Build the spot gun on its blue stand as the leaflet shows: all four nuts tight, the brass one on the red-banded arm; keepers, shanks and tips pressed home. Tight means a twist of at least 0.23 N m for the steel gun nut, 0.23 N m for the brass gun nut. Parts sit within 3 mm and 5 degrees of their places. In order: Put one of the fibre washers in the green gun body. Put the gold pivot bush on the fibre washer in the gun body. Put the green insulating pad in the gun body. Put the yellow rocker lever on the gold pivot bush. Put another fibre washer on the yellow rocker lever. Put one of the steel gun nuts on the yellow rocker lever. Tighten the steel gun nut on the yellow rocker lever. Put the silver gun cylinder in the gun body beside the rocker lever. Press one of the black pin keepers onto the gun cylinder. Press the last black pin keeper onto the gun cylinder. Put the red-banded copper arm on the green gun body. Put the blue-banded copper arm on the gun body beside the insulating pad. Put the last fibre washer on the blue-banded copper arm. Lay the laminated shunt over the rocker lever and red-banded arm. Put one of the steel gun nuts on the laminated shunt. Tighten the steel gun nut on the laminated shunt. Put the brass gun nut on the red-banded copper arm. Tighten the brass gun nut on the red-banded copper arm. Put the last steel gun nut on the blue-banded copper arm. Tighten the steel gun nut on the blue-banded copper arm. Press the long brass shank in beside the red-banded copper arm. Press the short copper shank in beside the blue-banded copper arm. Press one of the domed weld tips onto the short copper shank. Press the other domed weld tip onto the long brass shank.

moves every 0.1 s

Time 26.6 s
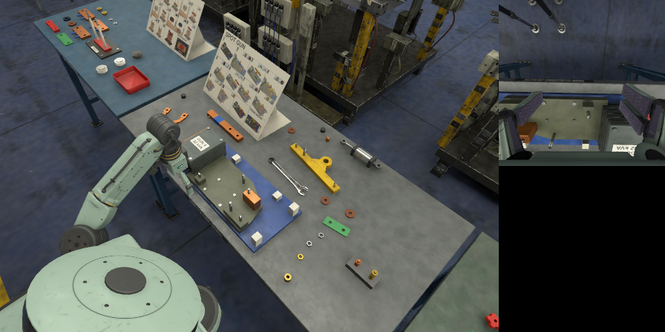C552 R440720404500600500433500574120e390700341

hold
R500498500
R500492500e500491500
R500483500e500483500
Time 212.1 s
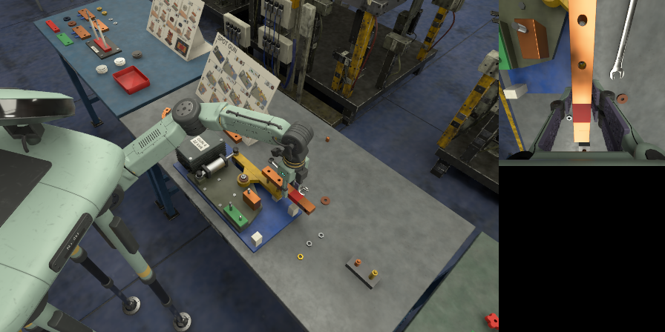C552 R531723399501600499575500566030e451680439

R499495498
R498495499
R497495501
R497495502
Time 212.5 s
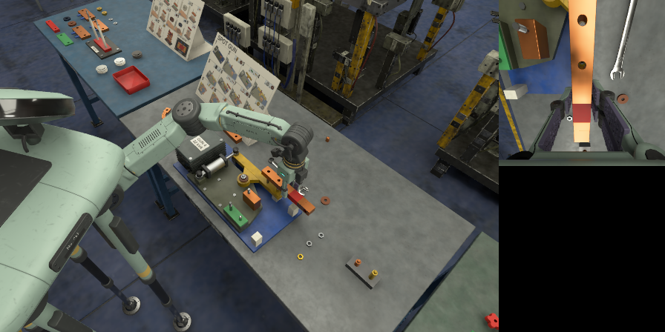C552 R531723399501600500575500566030e451680439

R498495502
R499496501
hold
R499496500
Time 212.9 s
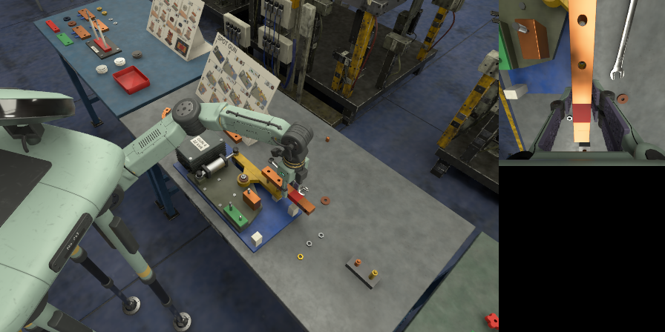C552 R531723399501600499575500566030e451680439

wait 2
R499496501
R499499501
R499501501
R499502500501501500500
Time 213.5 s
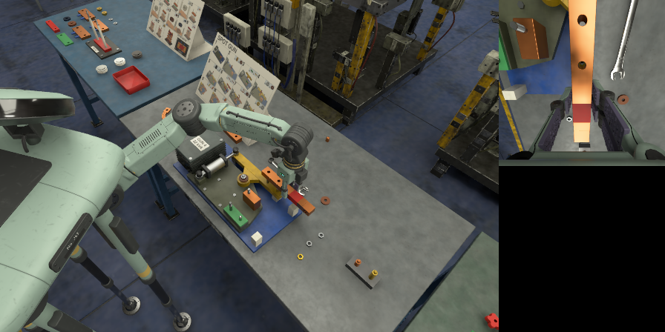C552 R531724399500600499575500566030e451680439

R499501500
R499501500
hold
R499498500
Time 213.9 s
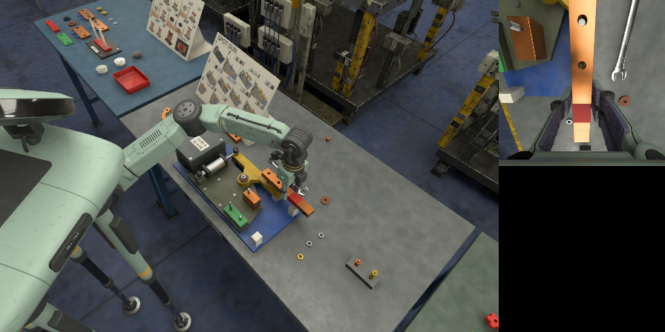C552 R531726399501600500575500566030e451681440

R499497500
R499498500
R499500500
R499501500
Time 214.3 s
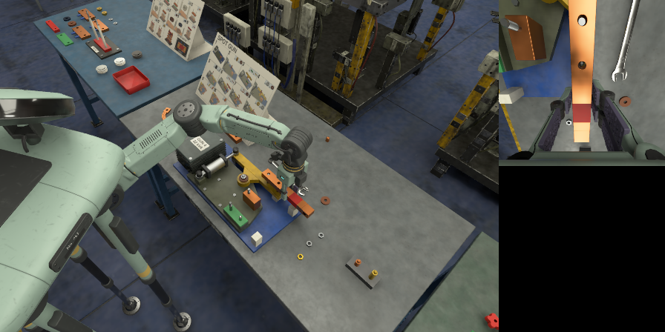C552 R531727399500600501575499566030e452682439

R499495500
hold
hold
R499495500
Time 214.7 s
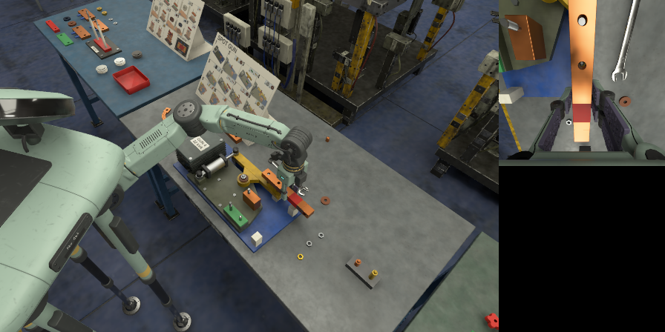C552 R531727399501600500575499566030e451682440

hold
hold
R500495499499500500500
R501496499
R501497499499500500500
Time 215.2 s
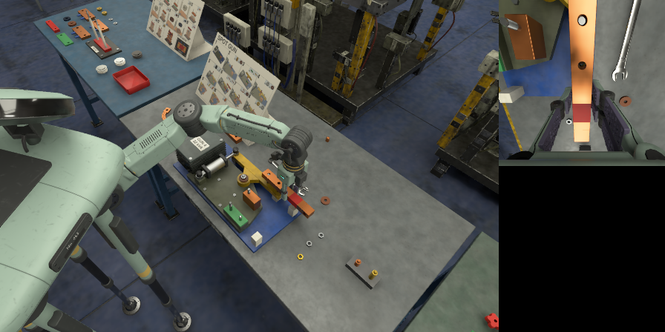C552 R531727399501600499575500566030e451682440

hold
R499497499
R498496501
R498495502
